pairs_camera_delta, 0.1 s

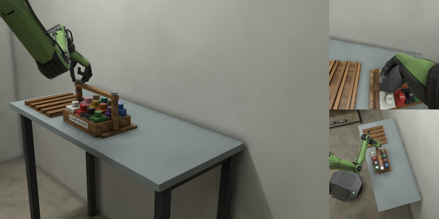R -380 -135 1562, -20 89 40, 94 5 34, 23, tips 12 26 124, 23 60 124, 7 66 125, -10 40 60. Base. Camera 557, 4 -95 -32

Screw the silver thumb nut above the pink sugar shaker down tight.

position x=+0 y=+1 z=-2 rotation rx=-2.1 ry=+10.0 rz=+6.5 grip=-14 thumb thumb_x=+3 thumb_y=+5 thumb_z=-1 index index_x=+1 index_y=-1 index_z=+0 middle middle_x=-1 middle_y=-4 middle_z=-1 ring ring_x=+0 ring_y=+0 ring_z=+0 | base forward=+0 left=+0 turn_left=+0.0
